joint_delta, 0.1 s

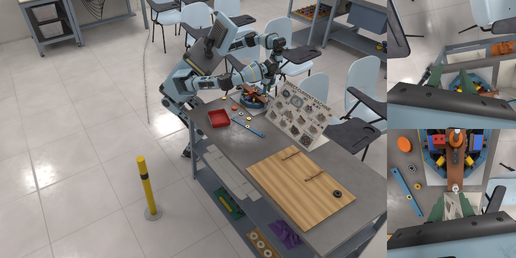R joints 145 12 -89 49 -79 106 -119, 651 -127 177, -1 0 -100, 37 93 0, 36. L joints 149 21 -93 58 105 -104 71, 637 182 187, 1 -1 -100, 54 -84 1, 40. Torso joints 252. Base. Camera 956 -1867 1395, -34 66 -67, 91 42 -4

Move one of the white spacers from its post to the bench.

R496475499472495494496500 L500499500499500500500500 B500500500
